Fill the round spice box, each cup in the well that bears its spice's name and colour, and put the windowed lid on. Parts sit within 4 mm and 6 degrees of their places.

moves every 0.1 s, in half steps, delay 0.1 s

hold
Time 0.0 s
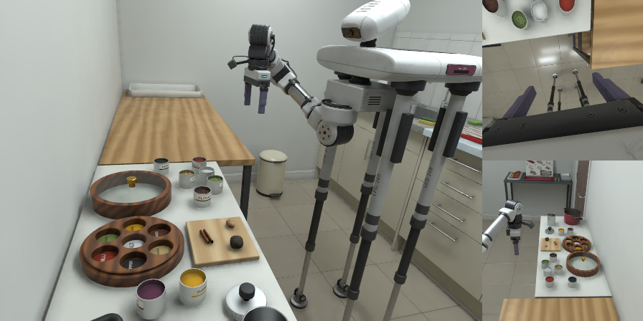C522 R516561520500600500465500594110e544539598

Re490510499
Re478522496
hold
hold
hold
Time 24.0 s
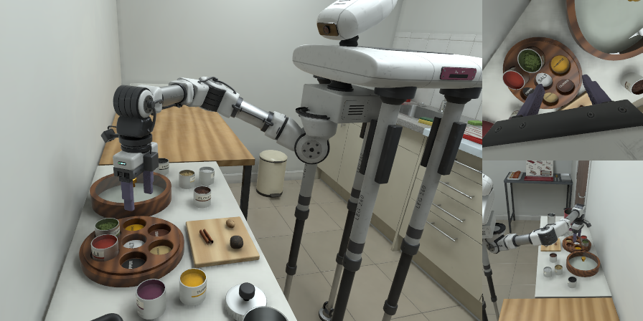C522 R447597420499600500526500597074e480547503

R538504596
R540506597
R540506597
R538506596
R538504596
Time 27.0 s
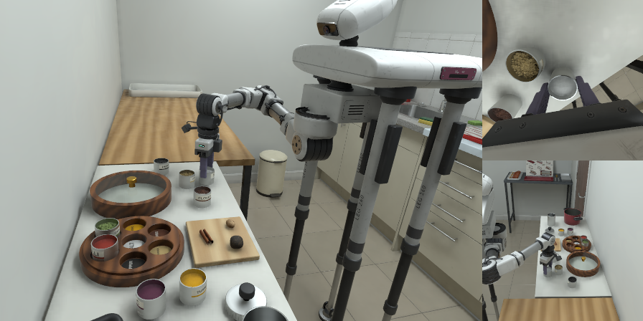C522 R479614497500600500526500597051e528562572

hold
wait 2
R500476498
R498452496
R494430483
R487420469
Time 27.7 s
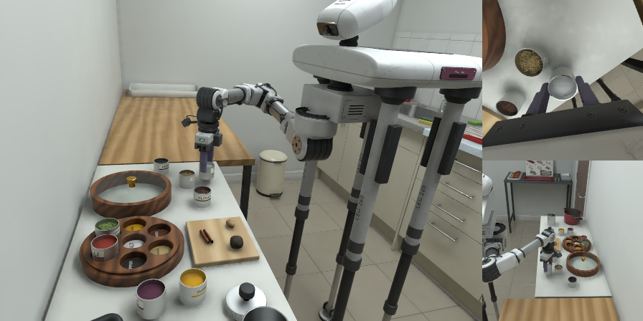C522 R479607496500600500526500597051e528560571

R481426446
R475444425e437448443
R471466411e428454432
R467484406500500500500e427466428
R466494404e427474424
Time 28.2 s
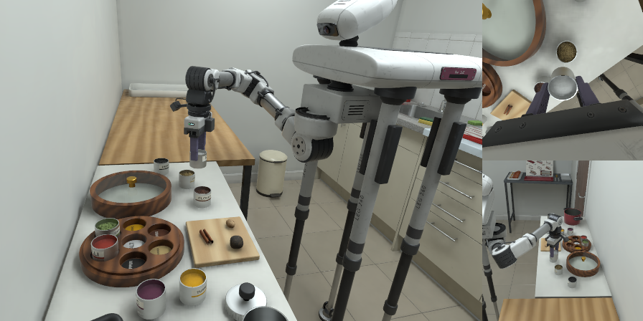C522 R473592477500600500526500597051e514547559

R466498402e421500424
R468500402e420518419
R468502404e430512415
R466502402500500500500
R468500402
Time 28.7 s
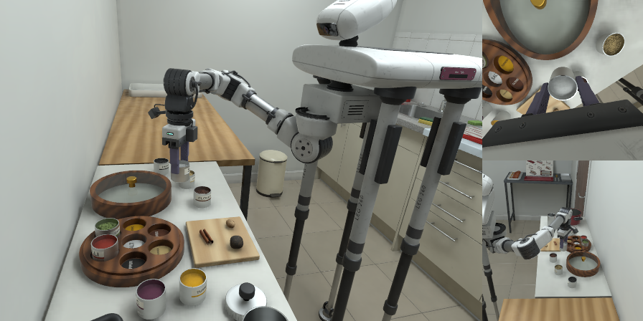C522 R463591451500600501526499597051e493546537

R468500402
R466500404
R466500404
R466502404
R468506404
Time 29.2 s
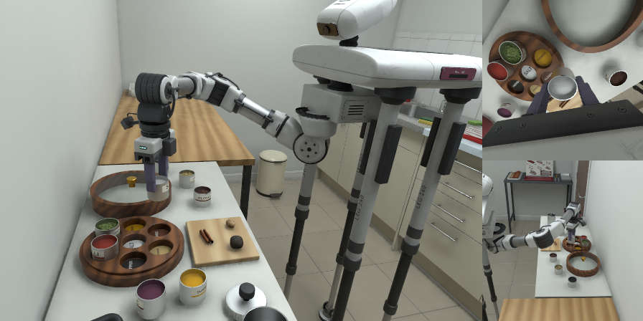C522 R454591424500600501526499597051e482546511

R469510408
R474514423
R478518441
R486520464
R492520483500500500500
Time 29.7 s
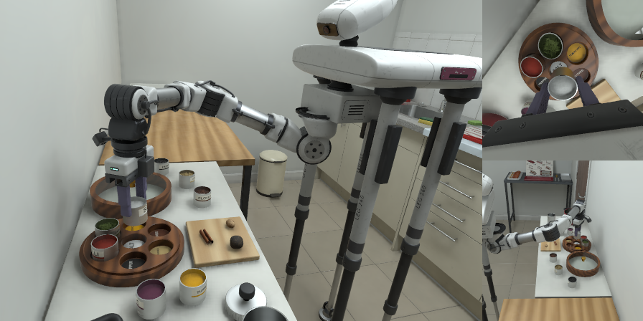C522 R447594403500600500526500597051e478549487

R497514494
R498508498
hold
R500500502
hold
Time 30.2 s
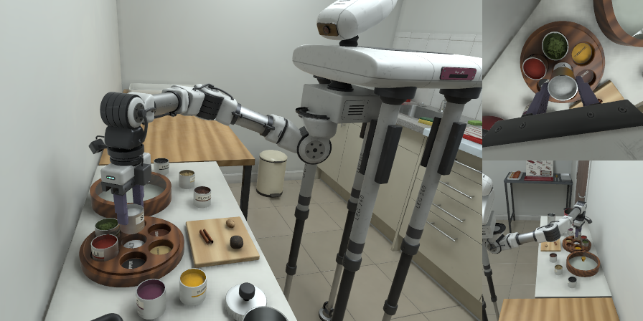C522 R446597402500600500526500597051e478551484

hold
R502520500
R504542498
R502546498
R500538500
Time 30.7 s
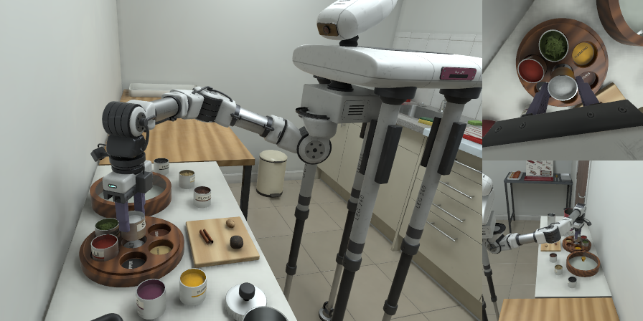C522 R446604401500600500526500597051e477554485

R500530500
R502522500
R502514500
R500508500500500500510
hold
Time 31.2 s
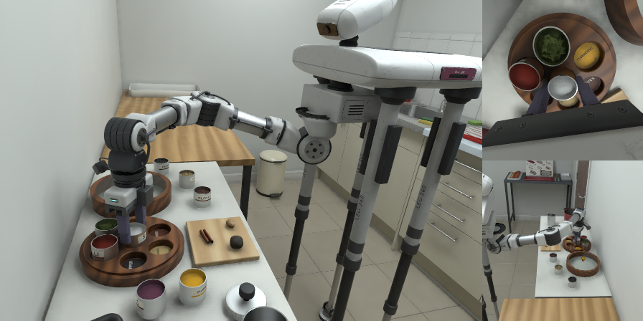C522 R446610402500600500526500597051e476556486

hold
hold
R500500500
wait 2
R500476500
R500450504500500500513
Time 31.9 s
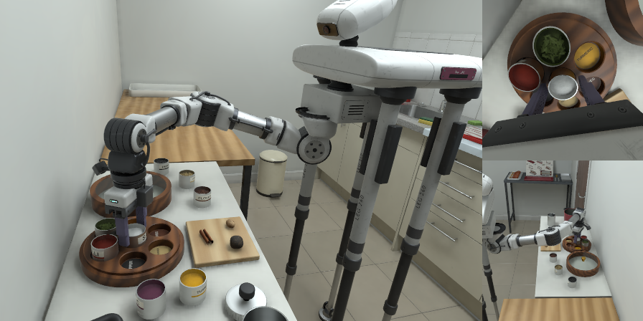C522 R446609402500600500526499597061e476557486

R497434526
R495436554
R492460580
R492488598
R489502605498500500500
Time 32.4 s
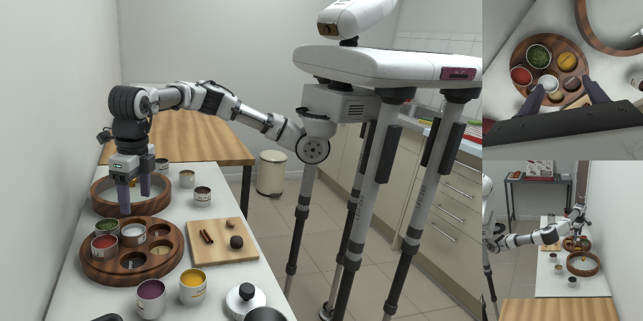C522 R445596415500600500526500597074e478550495

R491506608
R491506608e525496593
R491506606
R491506606
R491506608
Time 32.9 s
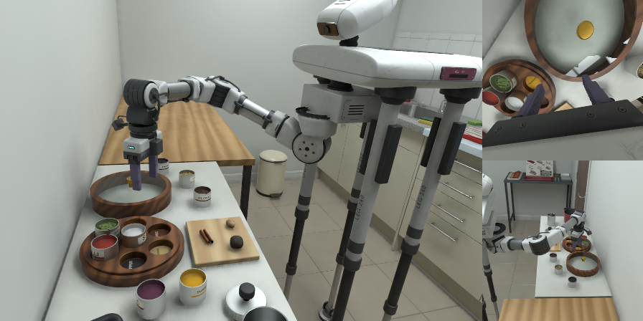C522 R443597444500600499526501597074e484549521

R491506608
R491506606
R491506606
R491508608
R491508608
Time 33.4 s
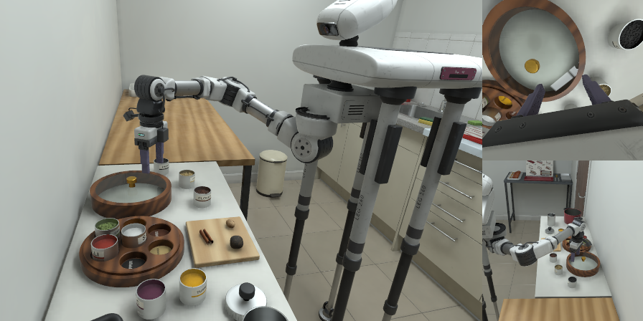C522 R441599474500600500525500597074e494552542

R489506605
R489508603
R492510600
R493512588
R495514570
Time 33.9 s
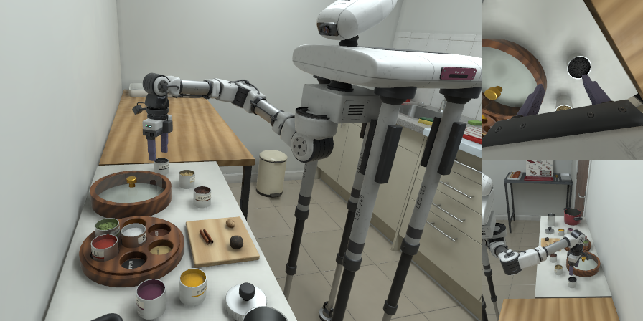C522 R439602502500600500526500597074e507557557

R496518542
R498520518
R499514506
R500508502
hold
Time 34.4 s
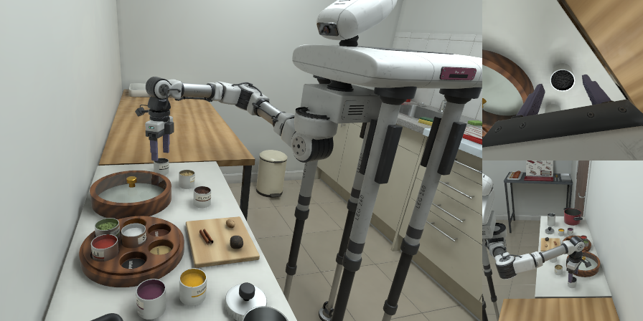C522 R438606510500600500525500597074e511560561

hold
hold
R500522500
R500540498500500502490
R500540498
R502526500
